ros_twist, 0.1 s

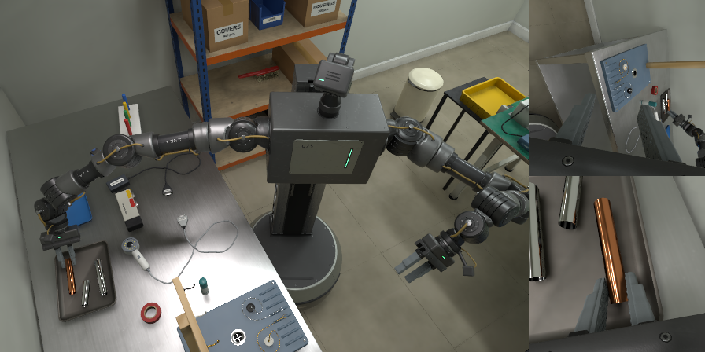R 346 -850 24, 56 12 -82, 38 -92 12, 21. L 501 185 289, 33 -71 -62, -12 -69 72, 50. Base. Camera 896 -255 1244, -60 5 -80, 2 100 5

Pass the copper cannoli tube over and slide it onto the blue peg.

right_twist: {linear: {x: 0.001, y: -0.001, z: 0.058}, angular: {x: 0.00, y: 0.00, z: 0.00}}
right_gripper: {position: 0.000}
left_twist: {linear: {x: -0.004, y: -0.027, z: -0.001}, angular: {x: -0.04, y: 0.02, z: 0.00}}
left_gripper: {position: 0.050}
cmd_vel: {linear: {x: 0.000, y: 0.000}, angular: {z: 0.00}}
